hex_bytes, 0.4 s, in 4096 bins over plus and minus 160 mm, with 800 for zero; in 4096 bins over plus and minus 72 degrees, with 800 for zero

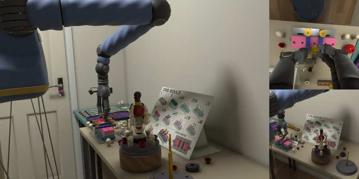R -188 377 1567, -3 100 5, -39 -5 92, 13, tips 0 -18 176, 15 18 178, -15 17 178. Base. Camera 505, -1 15 99, 100 5 0

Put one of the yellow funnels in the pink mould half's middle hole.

83B7F48F1800800800FFF800800800800800800800800800800800800
